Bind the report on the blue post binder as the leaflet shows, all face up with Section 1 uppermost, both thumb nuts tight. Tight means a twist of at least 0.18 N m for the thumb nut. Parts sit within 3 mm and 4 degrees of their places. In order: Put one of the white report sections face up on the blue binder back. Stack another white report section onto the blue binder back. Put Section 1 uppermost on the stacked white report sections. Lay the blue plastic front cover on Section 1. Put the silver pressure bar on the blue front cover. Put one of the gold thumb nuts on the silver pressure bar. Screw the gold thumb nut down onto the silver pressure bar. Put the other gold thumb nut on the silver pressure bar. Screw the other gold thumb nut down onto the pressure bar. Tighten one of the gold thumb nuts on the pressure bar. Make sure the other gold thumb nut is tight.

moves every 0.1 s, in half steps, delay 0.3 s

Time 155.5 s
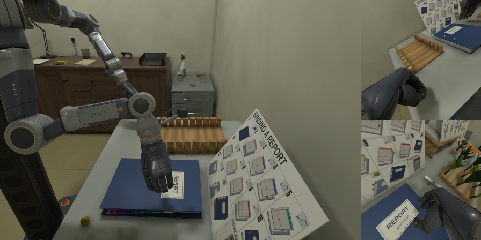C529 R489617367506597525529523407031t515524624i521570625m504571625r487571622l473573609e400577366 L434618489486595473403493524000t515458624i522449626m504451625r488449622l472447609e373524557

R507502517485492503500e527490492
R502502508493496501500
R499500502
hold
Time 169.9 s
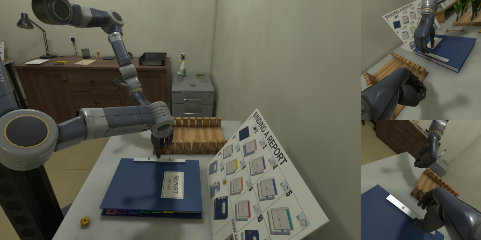C529 R479621407500600502496498600030t515524625i521569625m504569625r487570622l473572609e428556327 L453618452480596479413493549000t515458624i522449626m504451625r488449622l472447609e413520531

Rt500486502i501517503m500512502r501487493l501494498
Rt500473501i502529501m501524502r502474476l505476488
Rt500470498i502527498m502530500r502472456l507467469
Rt500479496i502518496m502524498r503485459l504478460
Rr501498473l501493466
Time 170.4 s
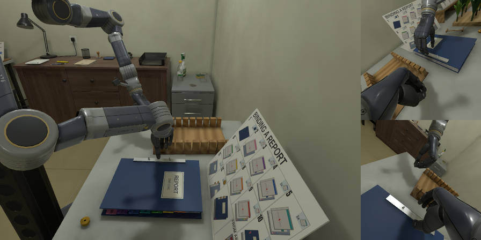C529 R479620407500600503496497600061t515509627i522588628m504582628r487554611l475561606e428556328 L453618452480596479413493549000t515458624i522449626m504451625r488449622l472447609e413520531

Rr500501489
Rl500500494
R496500495t500508501i500496501m500496499r500500498l501500498
R485498482500496500500t500517501i500488501m500488499
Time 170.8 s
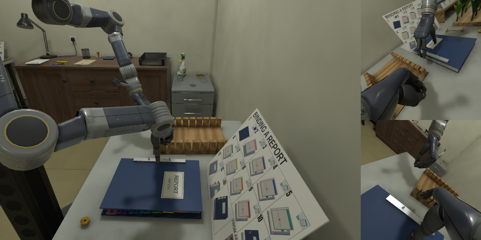C529 R479621407500600503496497600096t515489623i524606624m506605626r490540569l479539564e428556328 L453618452480596479413493549000t515458624i522449626m504451625r488449622l472447609e413520531

R469494465500490500500i500487501m500488500l500500499
R450492441500486500500t500512500i500489500m500487501
R437492423498482499500t500514500i500489499m500487500
R426490410498478499500t500508500i500489500m500488500e436496442
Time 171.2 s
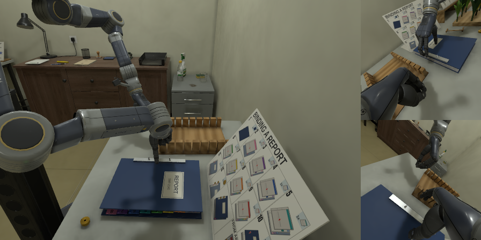C529 R477620404500600503494497600081t515501624i524596626m506597625r490540566l479539560e427557326 L453618452480596479413493549000t515458624i522449626m504451625r488449622l472447609e413520531

R418488400499476502500t500507500i500488500m500488500e429488438
R415488397497474501500i500495500m500495500e424484443
R415490397497474501500t500503500i500495500m500496500e423478449
R415490397499474502500t500499500i500499500m500499500e423472453
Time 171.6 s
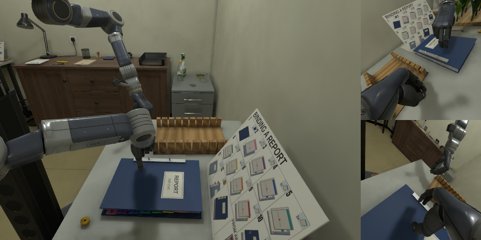C529 R462618386501600502479498598053t515514624i524582625m506582625r491540566l479539560e414558315 L453618452480596479413493549000t515458624i522449626m504451625r488449622l472447609e413520531

R417490398497474501500t500503500i500497500m500497500r500500499l500500499e425466457
R422494405496476503500t500502500i500499500m500499500r499500500l501500500e433464464
R431502417498480504500t500505500i500497500m500498500e444468474
R450522441499484502500t500501500i499500500m501500500
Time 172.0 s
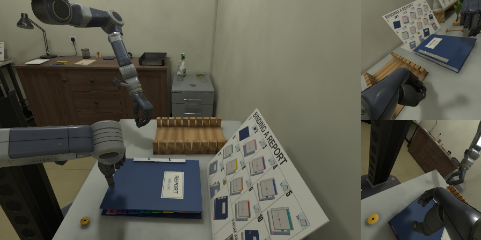C529 R444616364501600501461499592045t515516624i524576625m506576625r490540566l479539560e395553303 L453618452480596479413493549000t515458624i522449626m504451625r488449622l472447609e413520531

R470542463499488502500i500501500
R485550482t500499500i500501500m500501500
R494544494497498501500
R498526499
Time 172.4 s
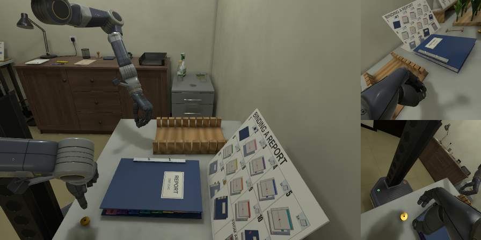C529 R431620348500600501448500585040t515519624i523575625m507575625r490540566l479539560e381547298 L453618451480596479413493549000t515458624i522449626m504451625r488449622l472447609e413520531

hold
hold
hold
R498516499
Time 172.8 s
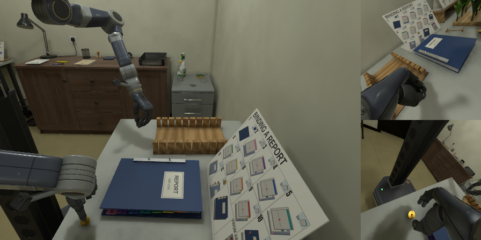C529 R430627347500600500447500585041t515519624i524575625m506575625r490540566l479539560e382549300 L453618452480596479413493549000t515458624i522449626m504451625r488449622l472447609e413520531

R500532500
R499534502
R499530502
R498526499
R498522499
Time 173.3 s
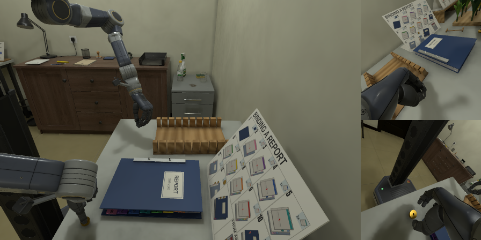C529 R430630347500600500447500585041t515519624i524575625m506575625r490540566l479539560e382551301 L453618451480596479413493549000t515458624i522449626m504451625r488449622l472447609e413520531

R499520502
R499518502
R498510499
hold
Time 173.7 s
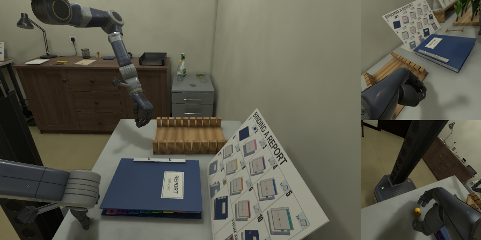C529 R430637347500600500447500585041t515519624i524575625m506575625r490540566l479539560e384554303 L453618451480596479413493549000t515458624i522449626m504451625r488449622l472447609e413520531

hold
Rt500504500i500496500m500496500
Rt500505500i500495500m500495500
Rt500505500i500495500m500495500
Rt500504500i500495500m500495500
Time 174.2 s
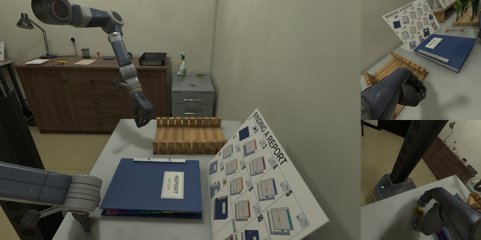C529 R430639347500600500447500585041t515519624i524575625m506575625r490540566l479539560e384554304 L453618452480596479413493549000t515458624i522449626m504451625r488449622l472447609e413520531

Rt500504500i500495500m500495500
Rt500504500i500495500m500495500
Rt500504500i500495500m500495500
Rt500505500i500495500m500495500
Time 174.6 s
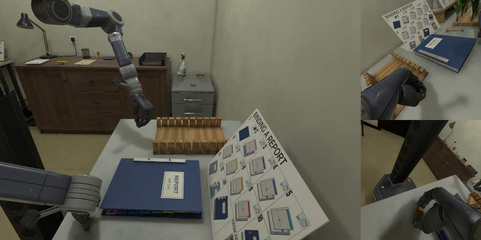C529 R430639347500600500447500585030t515524624i524569625m506569625r490540566l479539560e384554304 L453618451480596479413493549000t515458624i522449626m504451625r488449622l472447609e413520531

Rt500505500i500495500m500495500
Rt500502500i500499500m500499500
Rt500508497i499496498m500497498r500500499l500500499
Rt501515495i499494497m500494497r500500497l500500497
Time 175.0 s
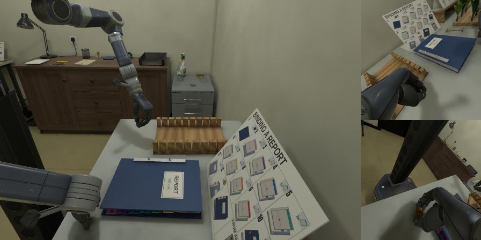C529 R430639347500600500447500585020t515528625i524563626m506563626r490540566l479539560e384554304 L453618452480596479413493549000t515458624i522449626m504451625r488449622l472447609e413520531

Rt502518494i499492497m500492496
Rr500500497l501501497
Ri498491498r500500497l501501497
hold
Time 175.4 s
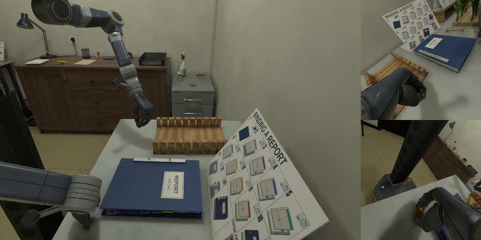C529 R430639347500600500447500585018t515529624i524563625m506563625r490540565l479539558e384554304 L453618451480596479413493549000t515458624i522449626m504451625r488449622l472447609e413520531

Rr500500497l500500498
R498496499
R499482502i499491497r500501497l500501498
R502464505500498500500e502484488
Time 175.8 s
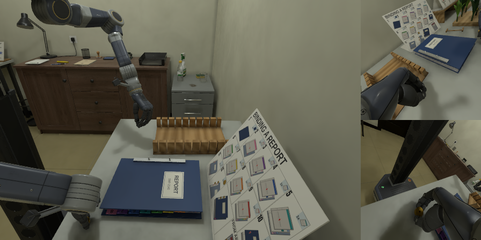C529 R430639347500600500447500585018t515530624i524562625m507562625r490540561l479540555e384554304 L453618452480596479413493549000t515458624i522449626m504451625r488449622l472447609e413520531

R511460517500496500500e517486489
R521464537500492500500r500501499l500501498
R535470558500488500500
R547476573500484500500
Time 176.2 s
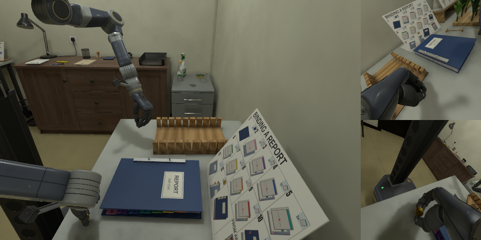C529 R430635347500600500446500584017t515530624i524562625m507562625r490540558l478541553e384553302 L453618451480596479413493549000t515458624i522449626m504451625r488449622l472447609e413520531

R551478582500484500500r500501499
R550478584501484498500
R550478584501482498500e596500541
R550478584501482498500e599492547
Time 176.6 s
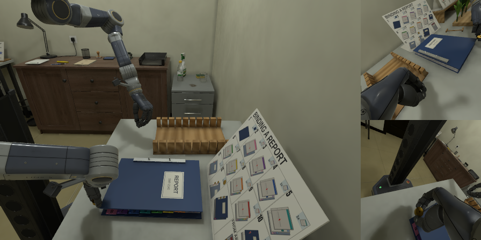C529 R440628361500600499438500578017t515530624i524562625m507562625r490541557l478542551e401554306 L453618451480596479413493549000t515458624i522449626m504451625r488449622l472447609e413520531

R553476583501482498500
R553476583500482500500
R553478583500484500500
R548480583501484498500
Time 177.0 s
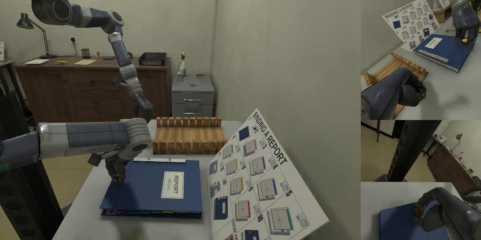C529 R452623380500600500428500569017t515530624i524562625m507562625r490542556l478542551e422553317 L453618452480596479413493549000t515458624i522449626m504451625r488449622l472447609e413520531

R542482573501484498500e566474575
R535488560501486498500e553474570
R525504541501490498500
R513518523501494498500
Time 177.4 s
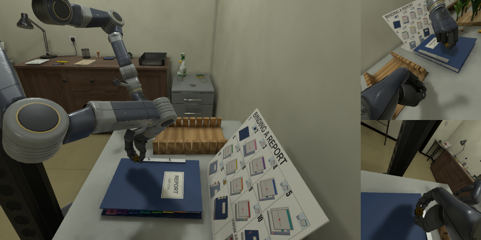C529 R462619396499600499420500560017t515530624i524562625m507562625r490542556l478542551e436551330 L453618452480596479413493549000t515458624i522449626m504451625r488449622l472447609e413520531

R504526509
R500526500503498499500
R499516497
R498504499
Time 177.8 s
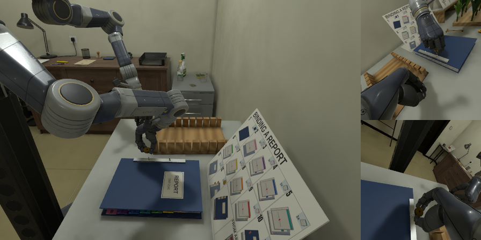C529 R468620407500600499416500554017t515530624i524562625m507562625r490542556l478542551e444547343 L453618452480596479413493549000t515458624i522449626m504451625r488449622l472447609e413520531

hold
hold
hold
hold
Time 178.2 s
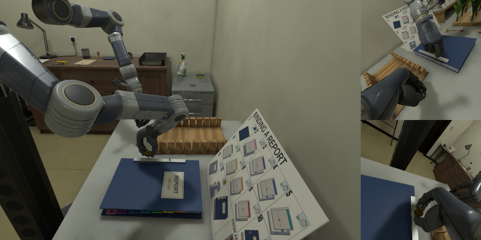C529 R469624407500600500415500553017t515530624i524562625m507562625r490542556l478542551e443549345 L453618452480596479413493549000t515458624i522449626m504451625r488449622l472447609e413520531

R497498496
hold
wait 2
R499500497
R501502498
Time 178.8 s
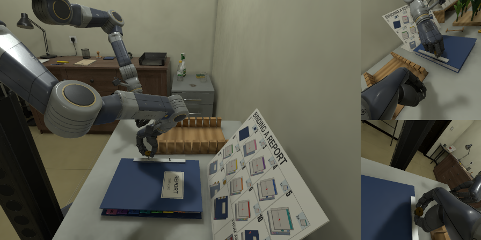C529 R469623407500600500415500553017t515530624i524562625m507562625r490542556l478542551e443549344 L453618452480596479413493549000t515458624i522449626m504451625r488449622l472447609e413520531

R501502498
hold
hold
R496502498
R496506498
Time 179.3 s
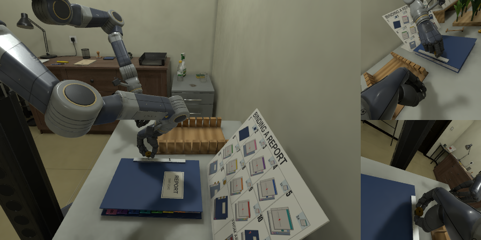C529 R469624407500600500415500553017t515530624i524562625m507562625r490542556l478542551e443549345 L453618452480596479413493549000t515458624i522449626m504451625r488449622l472447609e413520531

R498506499
R498506499
hold
hold
hold
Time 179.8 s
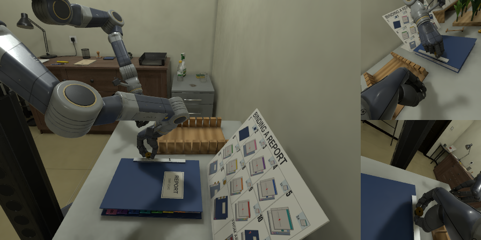C529 R469625407500600500415500553017t515530624i524562625m507562625r490542556l478542551e443549346 L453618452480596479413493549000t515458624i522449626m504451625r488449622l472447609e413520531

R498502499t503518495i498489496m499492497r499501499
R498506499
R498508499
R498506499t502519494
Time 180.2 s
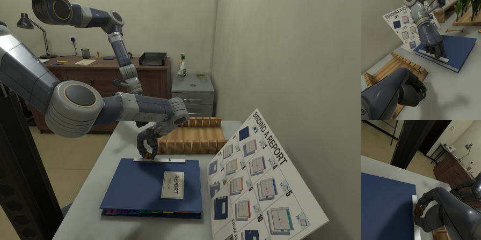C529 R469626407500600500415500553017t515530624i524562625m506562625r490542556l478542551e443549346 L453618452480596479413493549000t515458624i522449626m504451625r488449622l472447609e413520531

R498504499498506499500
R498500499500514500500
R499500497501528498500
R499500497501544498500e477514458
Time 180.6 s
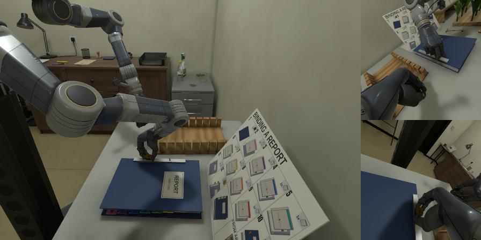C529 R469628407500600500415500553017t516530624i524562625m506562625r489543556l478542550e443550347 L453618452480596479413493549000t515458624i522449626m504451625r488449622l472447609e413520531

R499500497500566500500
R499500497500584500500
R499500497500592500500e425536436
R497500496500594500500
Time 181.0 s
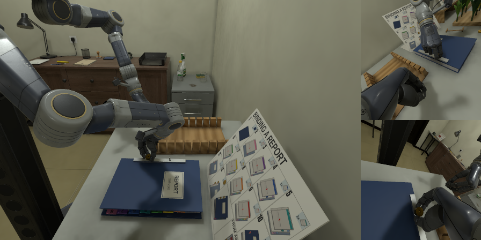C529 R469628407500600500433500574017t515530624i524562625m506562625r489543556l478542550e439552341 L453618452480596479413493549000t515458624i522449626m504451625r488449622l472447609e413520531

R497502496498594499500
R496502498498592499500
R496500498500590500500
R498500499500588500500
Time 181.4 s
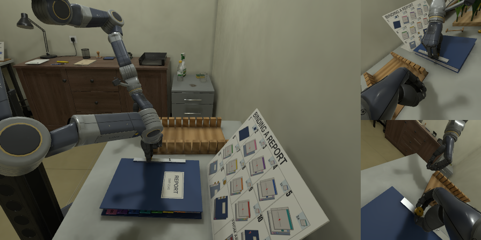C529 R469628407500600500498500600017t515530624i524562625m506562625r489543556l478542550e423560327 L453618452480596479413493549000t515458624i522449626m504451625r488449622l472447609e413520531

R497502501500586500500
R496502498500588500500
R496502498498592499500
R498500499497594501500
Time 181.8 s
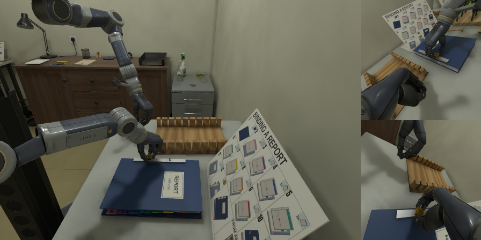C529 R469628407500600500562500579017t515530624i524562625m506562625r489543556l478542550e404570327 L453618452480596479413493549000t515458624i522449626m504451625r488449622l472447609e413520531

R498500499497594501500
R498500499497592501500
R498500499498578499500
R496500500498560499500
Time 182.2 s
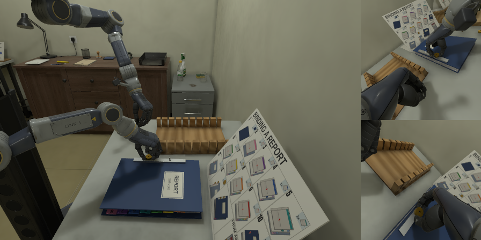C529 R469628407500600501598500520017t515529624i524561625m506562625r489543556l478542550e383580349 L453618452480596479413493549000t515458624i522449626m504451625r488449622l472447609e413520531

R494500499497540501500
R496500498499522502500
R496500498499510502500
hold
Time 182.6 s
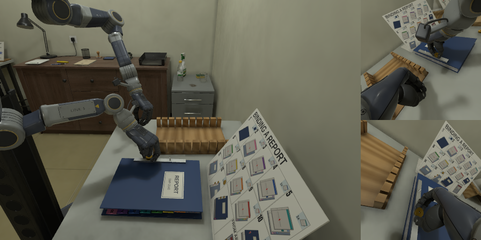C529 R469628407501600501594499466017t514529624i524561625m506562625r489543556l478542550e375579374 L453618452480596479413493549000t515458624i522449626m504451625r488449622l472447609e413520531

Rt505520494
hold
Rt504518494i498492497m500493497
Rt501508498i499496499m500497499
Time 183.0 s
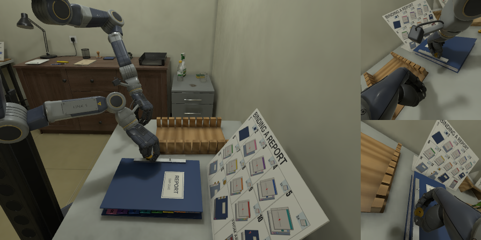C529 R469628407500600500591500460017t514529624i524561625m506562625r489543556l478542550e375577380 L453618452480596479413493549000t515458624i522449626m504451625r488449622l472447609e413520531

R496498498t499500500i501500500m500501500
R496496498500496500500t499498500i500501500m500502500
R496498498500488500500t500497500i500502500m500503500e505506478
R496500498500474500500t500496500i499503500m500503500
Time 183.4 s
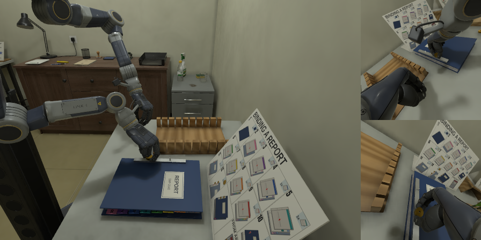C529 R469628407500600500592500460018t515528624i524562625m506562625r489543556l478542550e375577380 L453618452480596479413493549000t515458624i522449626m504451625r488449622l472447609e413520531

R496500498500460500500t500492500i500511500m500510500r500499502l500499501
R497500496500436500500m500510500r500498506l501498505
R499500497500412500500r500499504l501499504e543506366
R499500497502402501500t501498500r501498504l500500504
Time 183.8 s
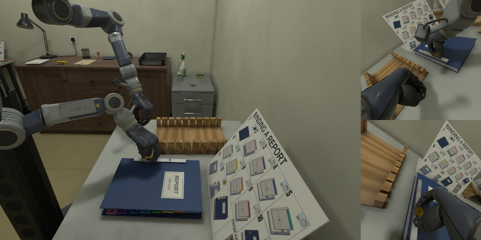C529 R469627407500600500596500474026t514524624i524565625m506566625r489543556l478542550e375579374 L453618452480596479413493549000t515458624i522449626m504451625r488449622l472447609e413520531

R496500495501404503500i499501500r500499505l500499504
R496498498502406501500
R498498499503410499500r500501503l501499503
R501498498502414501500m501500500
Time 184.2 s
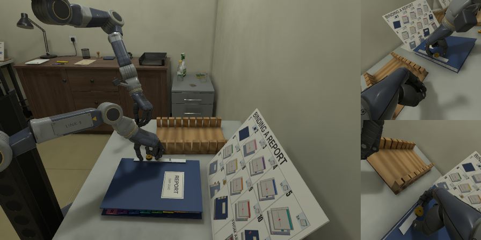C529 R469628406500600499588501547041t515519624i524575625m506575625r490540563l478540556e386579344 L453618451480596479413493549000t515458624i522449626m504451625r488449622l472447609e413520531

R501498498502414501500r500500501e612436440
R501498498502414501500
R499500497502410501500
R499498497502402501500
